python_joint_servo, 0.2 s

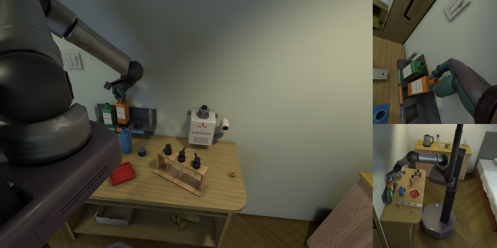R joints -51 71 -51 100 -54 -67 43, 559 233 235, 21 11 -97, 36 92 18, 12, tips 16 34 124, 24 58 125, 6 64 125, -10 43 56, -22 42 51. Torso joints 789. Base. Camera -127 -327 676, 79 25 -55, 35 -93 8
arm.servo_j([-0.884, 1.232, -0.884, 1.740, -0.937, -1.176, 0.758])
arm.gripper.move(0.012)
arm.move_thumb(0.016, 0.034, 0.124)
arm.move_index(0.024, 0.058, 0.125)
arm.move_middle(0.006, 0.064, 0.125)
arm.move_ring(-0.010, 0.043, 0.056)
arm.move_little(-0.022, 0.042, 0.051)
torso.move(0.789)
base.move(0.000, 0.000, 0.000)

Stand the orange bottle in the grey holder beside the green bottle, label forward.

arm.servo_j([-0.878, 1.251, -0.892, 1.716, -0.984, -1.194, 0.743])
arm.gripper.move(0.000)
arm.move_thumb(0.018, 0.057, 0.115)
arm.move_index(0.022, 0.048, 0.121)
arm.move_middle(0.006, 0.052, 0.120)
arm.move_little(-0.021, 0.042, 0.051)
